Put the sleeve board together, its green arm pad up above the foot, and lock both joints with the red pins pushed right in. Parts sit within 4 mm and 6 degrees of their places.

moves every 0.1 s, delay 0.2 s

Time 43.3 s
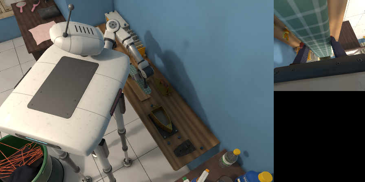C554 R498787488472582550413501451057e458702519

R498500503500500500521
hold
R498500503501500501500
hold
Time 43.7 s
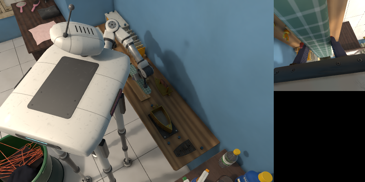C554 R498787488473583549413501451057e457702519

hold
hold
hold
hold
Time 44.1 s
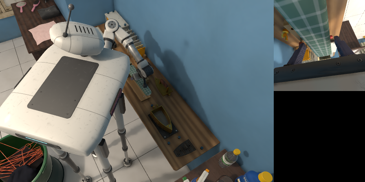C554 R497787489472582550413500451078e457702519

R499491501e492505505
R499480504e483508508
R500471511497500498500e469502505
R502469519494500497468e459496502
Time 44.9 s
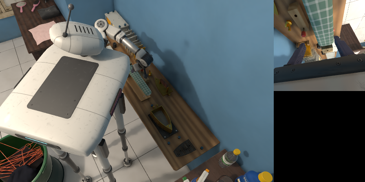C554 R500775500478590539413500451073e436706522

R514511533485500491500
R511516528485500491500
R507524520485500491500
R504529512486500491500
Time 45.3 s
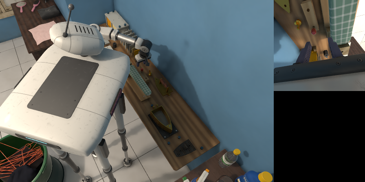C554 R505778512488597520413500450046e426715524

R501527505489500493500
R500520502493500495500
R499511500496500498500
hold
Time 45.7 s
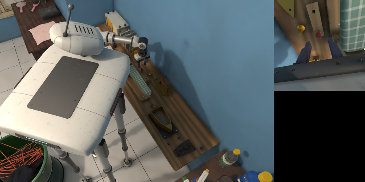C554 R507789517499600502413500450046e418728525

R500500500500500500500
hold
R500501500500500500492
R501506500
R501513499
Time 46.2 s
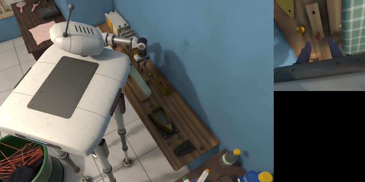C554 R507791517500600500413500450046e417731525

R502518498501500500500
R501519498
R501516499
R501512499
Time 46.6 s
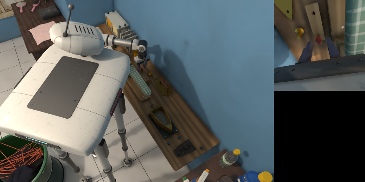C554 R507796517500600500413500450038e417733525

R501507500
hold
R500500500
R500500500500500500462
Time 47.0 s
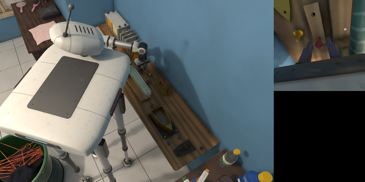C554 R508800517500600500413500450038e418736526

hold
R500500500
hold
hold
hold
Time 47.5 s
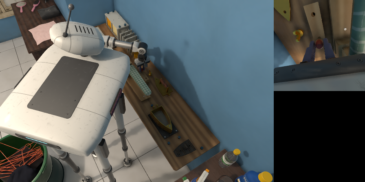C554 R508801517500600500413500450019e418736526

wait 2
R500490500
R500479500
R500466500e499488499
R500458500e499482498
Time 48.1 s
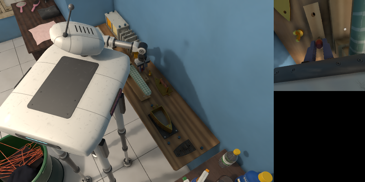C554 R508799517500600500413500450018e418735526

R500452501e500476497
R500449501e501476497
R500447500e501475496
R497448500e500476495
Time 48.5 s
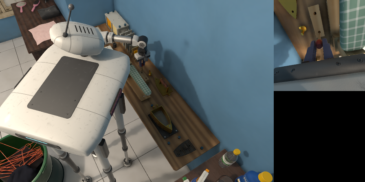C554 R508781517500600501413500450018e417725525

R486455502
R473465505
R460482507
R453496508e452491477
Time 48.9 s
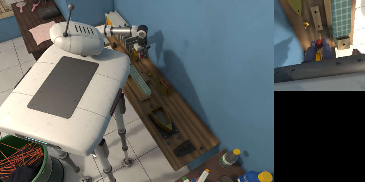C554 R504761517500600501413500450018e413717521

R453504507e452492474
R459504506
R470503504
R480503504
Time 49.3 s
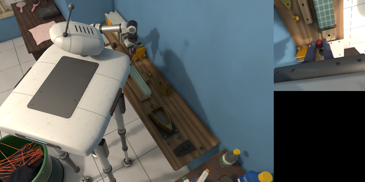C554 R488758520500600501413500450018e399715514

R490501502
hold
R500500500
hold
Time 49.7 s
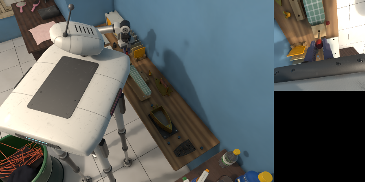C554 R479759521500600500413500450018e390717510

R500501500
R501506499
R503512498501499500500
R503514498
R501512499
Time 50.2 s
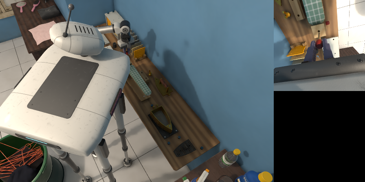C554 R479760521500600500413500450018e390718510

R500511500
R500513500
R500516500
R500518500
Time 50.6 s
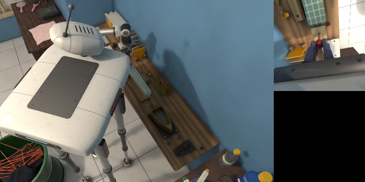C554 R479765520500600501414500449018e390720510

R499519500
R500519500
R500519500
R500519500
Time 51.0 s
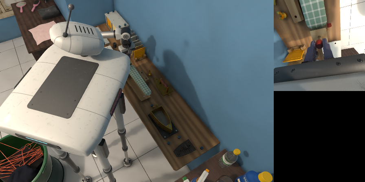C554 R479773520500600501414500449018e390723511

R500515500
R500511500
R500506500
hold
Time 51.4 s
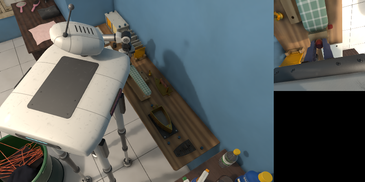C554 R479780521500600501414500449018e389727511

hold
R500504500500500500527
hold
hold
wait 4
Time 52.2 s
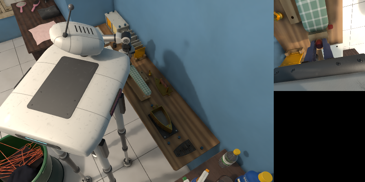C554 R479780521500600502414501449018e389727511

hold
hold
hold
R499498500
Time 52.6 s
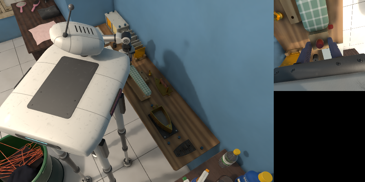C554 R479781521500600502414501449045e390727511

R499488500
R500474500
R500464500
R500465500
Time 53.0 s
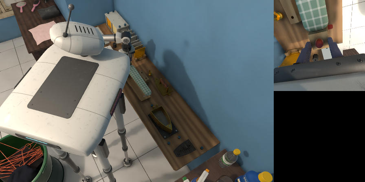C554 R479779521500600502414501449045e389726511

R500473500
R500483500
hold
hold
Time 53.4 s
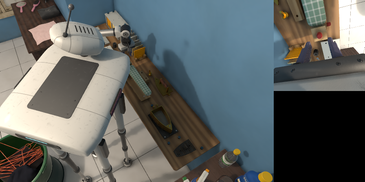C554 R479765520500600502414501449045e390719510

hold
hold
hold
hold
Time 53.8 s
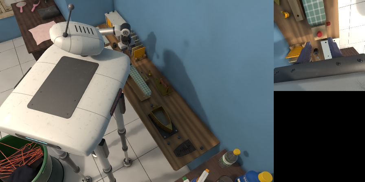C554 R479764521500600501414501449045e390719510

hold
hold
hold
hold
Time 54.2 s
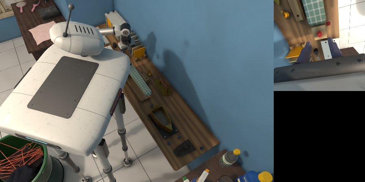C554 R479764521500600501414501449045e390719510

hold
hold
hold
hold
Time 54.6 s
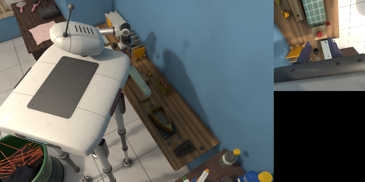C554 R479764521500600501414501449045e390719510

done
